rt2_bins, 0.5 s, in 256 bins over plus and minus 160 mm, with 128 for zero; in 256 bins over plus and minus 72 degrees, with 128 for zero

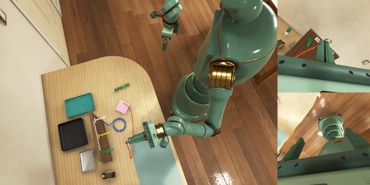R 342 65 384, 0 0 -100, 0 -100 0, 110. L 380 607 353, 84 54 -6, 47 -68 57, 1. Base. Camera 283 665 1229, 14 -31 -94, -96 -27 -5

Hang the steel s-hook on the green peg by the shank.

0 128 128 128 128 128 128 0 151 141 52 128 128 128 255 128 128 128
